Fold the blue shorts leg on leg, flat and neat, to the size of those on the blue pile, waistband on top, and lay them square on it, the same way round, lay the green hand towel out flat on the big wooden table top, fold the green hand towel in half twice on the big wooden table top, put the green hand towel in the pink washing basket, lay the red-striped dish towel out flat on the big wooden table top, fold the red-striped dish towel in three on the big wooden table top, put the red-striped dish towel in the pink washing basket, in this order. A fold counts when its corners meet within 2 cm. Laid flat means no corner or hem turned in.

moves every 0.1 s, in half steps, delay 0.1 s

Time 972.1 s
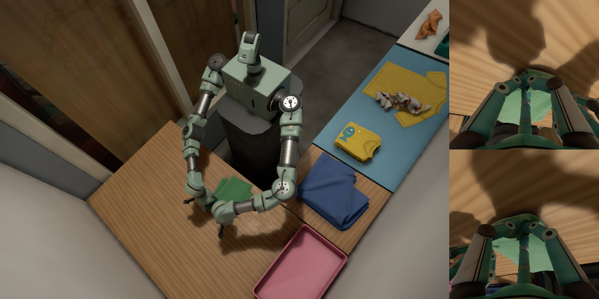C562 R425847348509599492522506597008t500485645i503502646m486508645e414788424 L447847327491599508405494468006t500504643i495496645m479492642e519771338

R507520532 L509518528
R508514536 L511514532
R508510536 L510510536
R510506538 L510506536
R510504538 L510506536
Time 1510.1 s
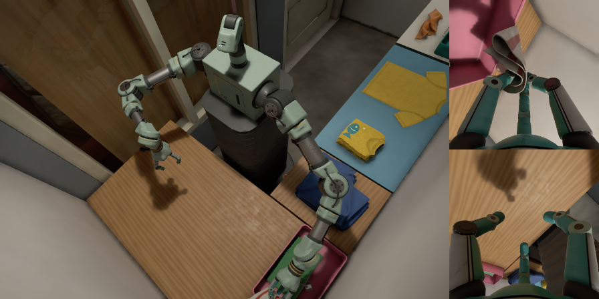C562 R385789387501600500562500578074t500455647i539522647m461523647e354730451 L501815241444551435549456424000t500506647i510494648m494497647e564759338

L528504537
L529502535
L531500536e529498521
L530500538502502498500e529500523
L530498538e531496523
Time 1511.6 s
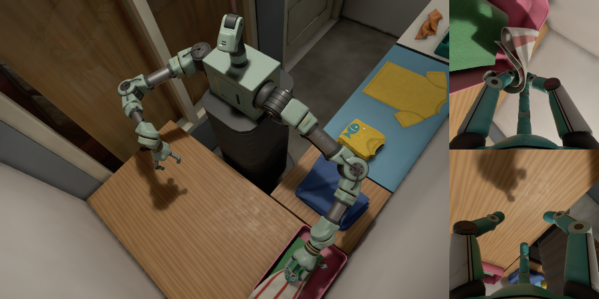C562 R385789387501600500562500578074t500455647i539522647m461523647e354730451 L518817259443553437546457422000t500506647i510494648m494497647e582755352

hold
hold
hold
hold
L502496502
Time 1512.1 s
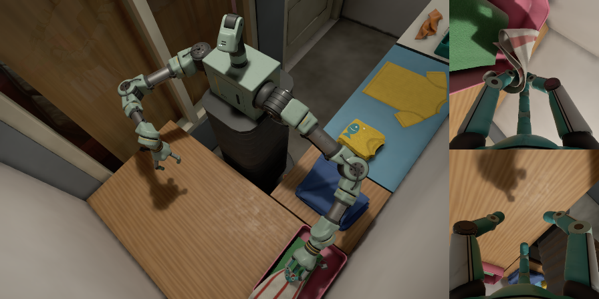C562 R385789387501600500562500578074t500455647i539522647m461523647e354730451 L518817259443553437546457422000t500506647i510494648m494497647e582755352

L502496500
hold
L502496502
hold
hold
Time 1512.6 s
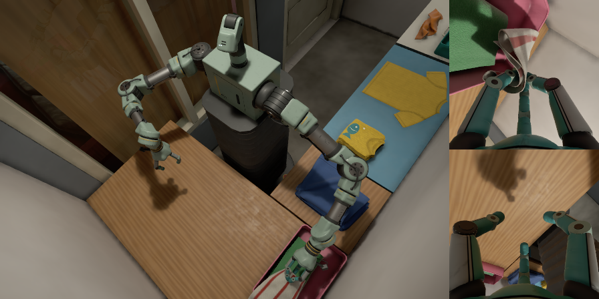C562 R385789387501600500562500578074t500455647i539522647m461523647e354730451 L518817258443553437546457422000t500506647i510494648m494497647e582756352

hold
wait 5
L503496507500500498500
L507496509502500498500
L510496514505500497500e505484495
L513494516505500495500e509480497
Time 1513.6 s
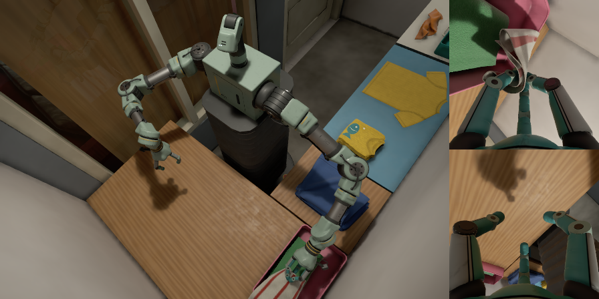C562 R385789387501600500562500578074t500455647i539522647m461523647e354730451 L518818259443553437546457422000t500506647i510494648m494497647e582755352

L517494519507500493500
L518494523507500493500
L520494524507500493500
L520494526507500493500
L522494524509500493500
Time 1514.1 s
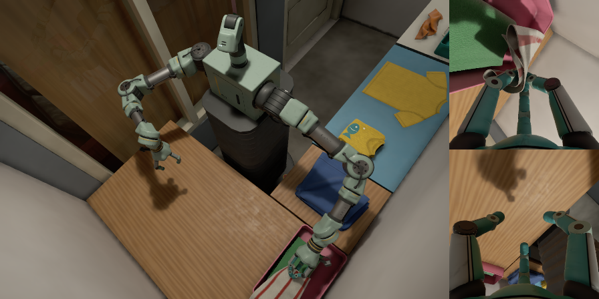C562 R385789387501600500562500578074t500455647i539522647m461523647e354730451 L522818263446559440544459420000t500506647i510494648m494497647e585745350

L520494524509500493500
L522496524509500493500
L520494524509500493500
L520496524509500493500
L518496523510500491500
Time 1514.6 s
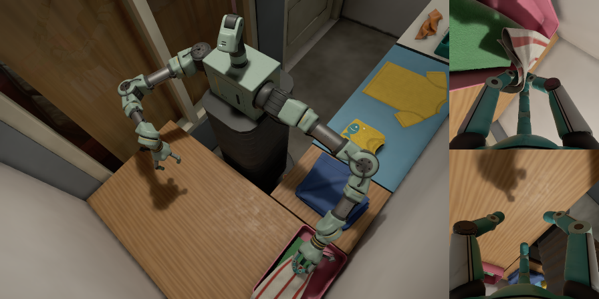C562 R385789387501600500562500578074t500455647i539522647m461523647e354730451 L527818267449566445542463417000t500506647i510494648m494497647e587736349

L520498526510500491500e503478496
L518498525510500491500e506486503
L518500525509500493500e510500512
L518500523507500493500e507500507
L517500521507500493500e507502509
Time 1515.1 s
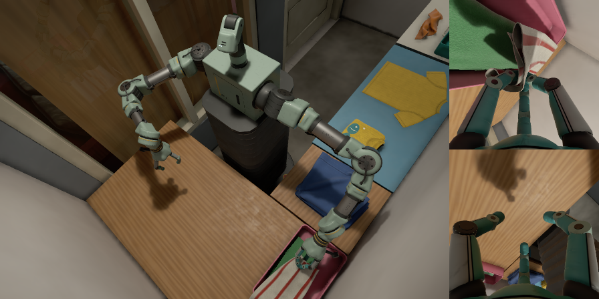C562 R385789387501600500562500578074t500455647i539522647m461523647e354730451 L531819272453573450540467415000t500506647i510494648m494497647e589734350

L515500521507500493500e507506509
L511498516e505506507
L508500513505500497500e503510507
Le500508502
hold
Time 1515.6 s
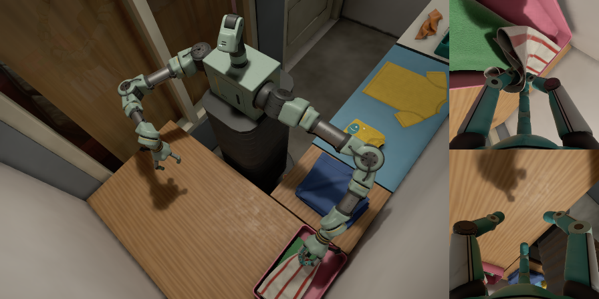C562 R385789387501600500562500578074t500455647i539522647m461523647e354730451 L534820275456577453539469413000t500506647i510494648m494497647e591736353

hold
hold
hold
hold
hold
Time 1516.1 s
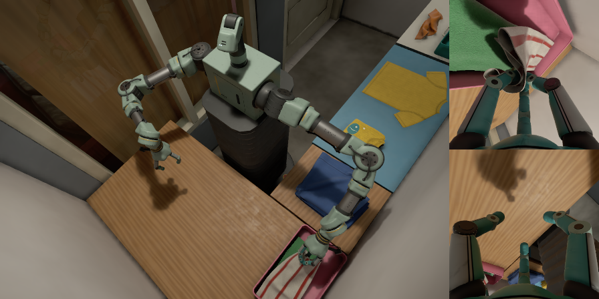C562 R385789387501600500562500578074t500455647i539522647m461523647e354730451 L534820275456577453539469413000t500506647i510494648m494497647e590736353

hold
L501498506
L501500508502500498500e497504495
L500504510e498510500
L500506512505500497500e496510497
L500510514505500497500e495508495
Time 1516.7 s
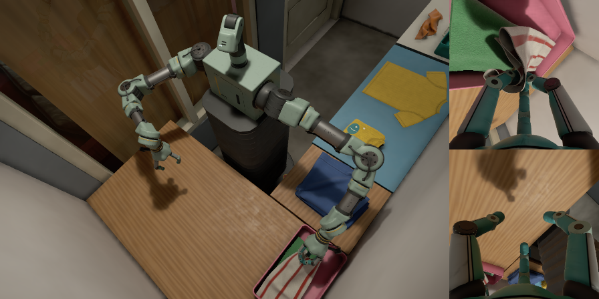C562 R385789387501600500562500578074t500455647i539522647m461523647e354730451 L534821276457578454539470413000t500506647i510494648m494497647e591737354

L499514516507500495500e493504493
L501516516507500495500e493506493
L501516516507502495500e493506493
L501516516505500495500e493504493
L501516516505500495500e492496488
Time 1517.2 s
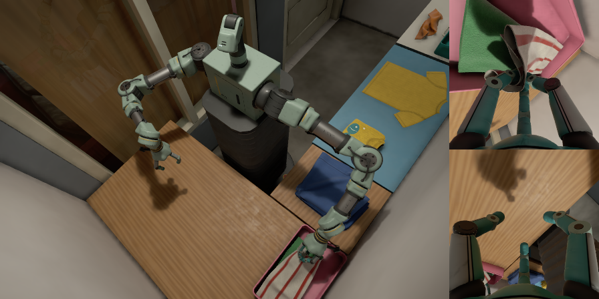C562 R385789387501600500562500578074t500455647i539522647m461523647e354730451 L534825278459581458537473411000t500506647i510494648m494497647e590739353

L501516516505500495500
L501516516507500495500
L501516516507500495500
L504514515507500495500
L504516515505500495500
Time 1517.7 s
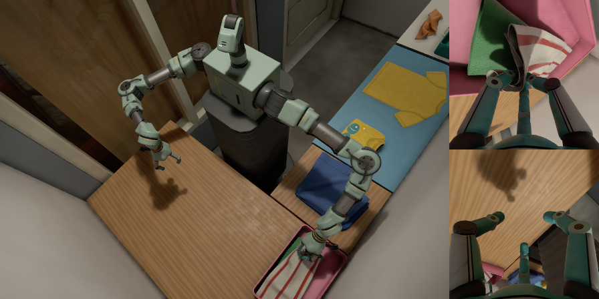C562 R385789387501600500562500578074t500455647i539522647m461523647e354730451 L535831281463585462536476410000t500505647i510494648m494497647e588738351

L506516513505500495500
L506516511505500495500
L509516510507500495500
L511516506507500495500
L511516504507500495500
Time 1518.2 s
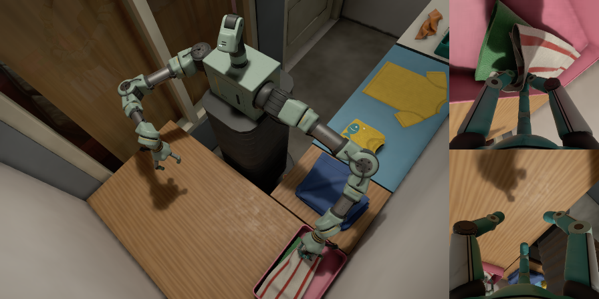C562 R385789387501600500562500578074t500455647i539522647m461523647e354730451 L536835283466588466536479409000t500505647i510494648m494497647e587740350

L512516502505500495500
L512516502505500495500
L514516500505500495500
L514516500507500495500
L514514498
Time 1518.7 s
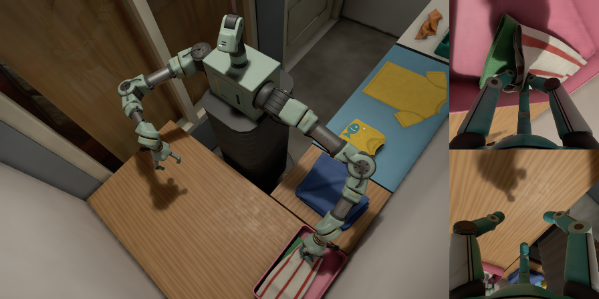C562 R385789387501600500562500578074t500455647i539522647m461523647e354730451 L539840282470591470535481408000t500505647i510494648m494497647e585745350

L513514496505500497500
L512514498505500497500
L511512498505500497500
L506508501503500496500
L506506501503500496500
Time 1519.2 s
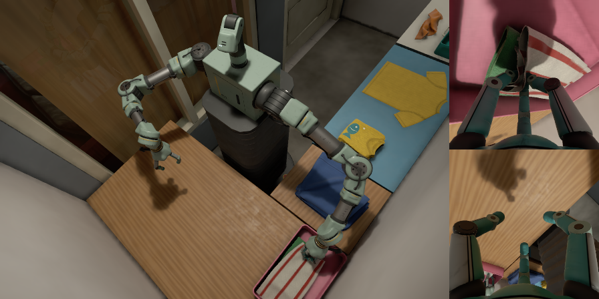C562 R385789387501600500562500578074t500455647i539522647m461523647e354730451 L541844281472592474534484407000t500505647i510494648m494497647e584750351

L502502502
hold
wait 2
Lt500478484i468519473m527516475
Lt500502496i490506490m505503492
L502496502502500498500t500528501i519489498m477487500
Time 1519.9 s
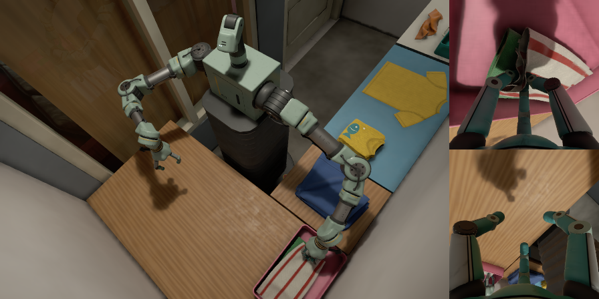C562 R385789387501600500562500578074t500455647i539522647m461523647e354730451 L542844281472593474534484407001t500506646i511494648m494497646e583751350

Lt500539501i530482499m470482501
L500494502503500496500t500538501i535479500m461476502
L499494504505500497500t500521499i520488500m477486500
L501494504505500497500t500507499i511493499m490494499
L501496504505500497500t500501500i506496500m499499500
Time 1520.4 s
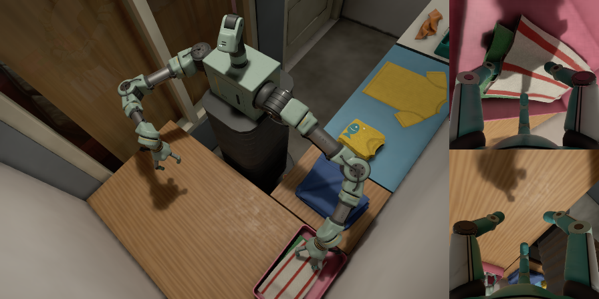C562 R385789387501600500562500578074t500455647i539522647m461523647e354730451 L542844281474594477534486407078t500548646i540477646m458476646e582751349

L501496504505500497500i506497500
L499496504505500497500
L499496504505500497500
L499496504505500495500i503499501
Li502499501
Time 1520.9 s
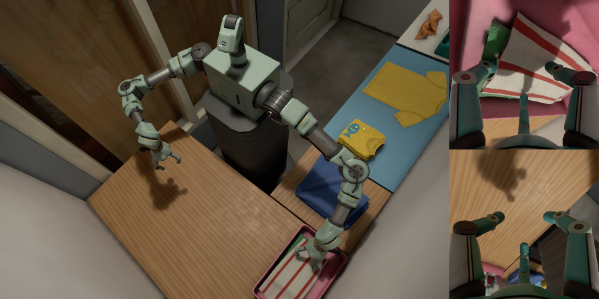C562 R385789387501600500562500578074t500455647i539522647m461523647e354730451 L542844281477595480534489406080t500547646i543475646m459476647e581751348

L502494502505500497500i501499501
L502496502505500497500
L500496502505500497500i500500501
L499496504505500495500
Li499500500
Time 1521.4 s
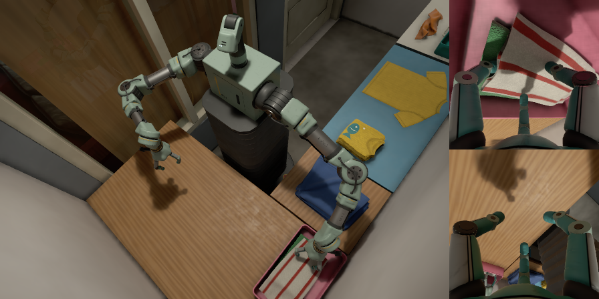C562 R385789387501600500562500578074t500455647i539522647m461523647e354730451 L542844281480597484533491406080t500547646i543476647m459476647e580752347

L501494504505500497500
L501494504505500497500i499500499
L500494502505500497500
L500496502505500497500
L500496502503500496500i500501500
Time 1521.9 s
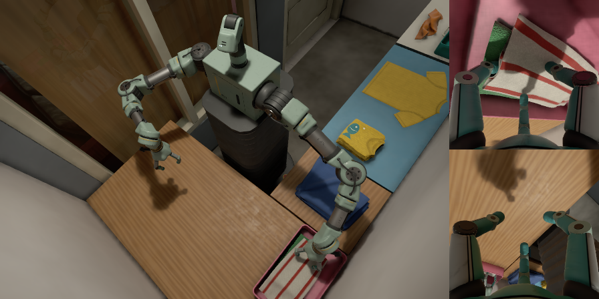C562 R385789387501600500562500578074t500455647i539522647m461523647e354730451 L542844281482598487533494406079t500547646i541476646m459476647e578753346

hold
L499496504500500498500
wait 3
L501496504
L503496505502500498500
L505496507
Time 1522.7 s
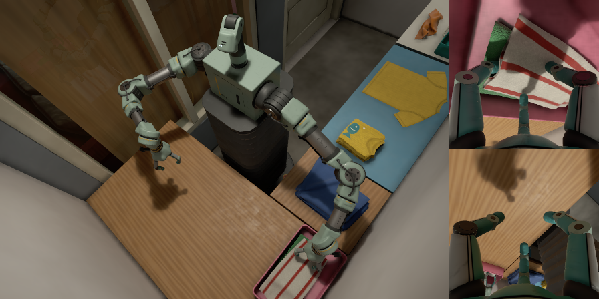C562 R385789387501600500562500578074t500455647i539522647m461523647e354730451 L542844281484598488533494406079t500547646i541477646m459476647e578753346

L505498509505500497500
L506500511505500495500
L507500509507500495500
L507498509507500495500
L505498509505500497500
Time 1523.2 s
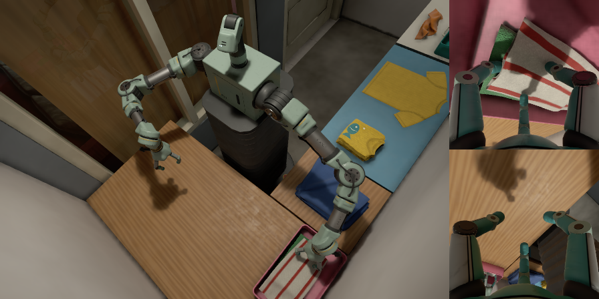C562 R385789387501600500562500578074t500455647i539522647m461523647e354730451 L543844283487599492533497406079t500547646i541477646m459476647e577753345

L505498509503500496500
hold
L501496504
hold
hold
L502494502
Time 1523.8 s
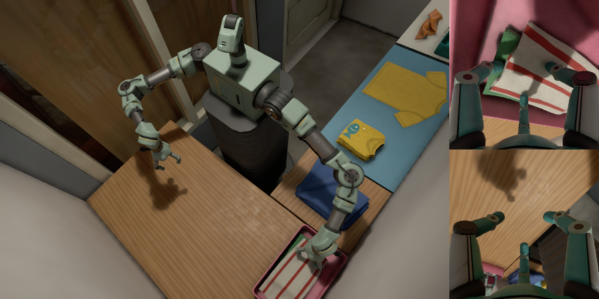C562 R385789387501600500562500578074t500455647i539522647m461523647e354730451 L544844284488599494533498406079t500547646i541477646m459476647e576753345

L501490504
L503484507
L503482507
L503482507500500502500
L501482504
L501482504498500502500
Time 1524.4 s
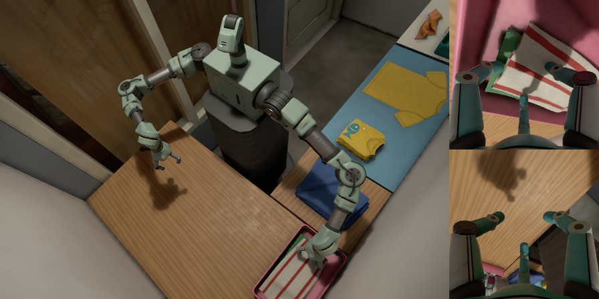C562 R385789387501600500562500578074t500455647i539522647m461523647e354730451 L544842284488599494533498406079t500547646i541477646m459476647e578750345

L501482504
L501484504
L501482504
L501482504498500502500
L501482504
